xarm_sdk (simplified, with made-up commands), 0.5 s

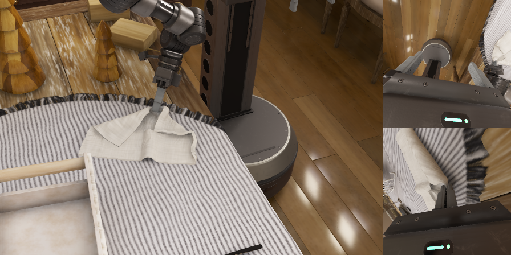R 352 -500 34, 37 -44 -82, -70 45 -56, 3. L 448 -90 352, 0 0 -100, 0 -100 0, 110. Camera 1446 -900 1037, -66 31 -68, 40 92 3
right.set_servo_cartesian([351.8, -500.1, 33.9, -145.6, -8.4, -128.2])
right.set_gripper_position(20)
left.set_servo_cartesian([448.2, -89.5, 351.6, -180.0, 0.1, 0.1])
left.set_gripper_position(850)

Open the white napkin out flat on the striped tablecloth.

right.set_servo_cartesian([352.1, -500.4, 34.0, -145.6, -8.3, -128.2])
right.set_gripper_position(105)
left.set_servo_cartesian([448.2, -89.5, 351.7, -180.0, 0.1, 0.1])
